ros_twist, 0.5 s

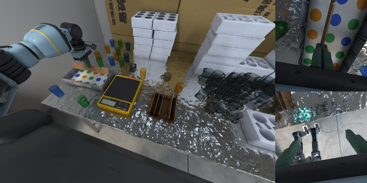R 327 -257 323, 0 0 -100, 0 -100 0, 110. L 605 499 90, -1 0 -100, -100 -6 1, 2. Base. Head 18 52. Camera 208 23 473, 59 19 -79, 30 -95 0

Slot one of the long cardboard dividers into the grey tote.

right_twist: {linear: {x: 0.000, y: 0.000, z: 0.000}, angular: {x: 0.00, y: 0.00, z: 0.00}}
right_gripper: {position: 0.110}
left_twist: {linear: {x: 0.000, y: 0.000, z: -0.028}, angular: {x: 0.00, y: 0.00, z: 0.00}}
left_gripper: {position: 0.000}
cmd_vel: {linear: {x: 0.000, y: 0.000}, angular: {z: 0.000}}
head: {pan: 0.00, tilt: 0.00}
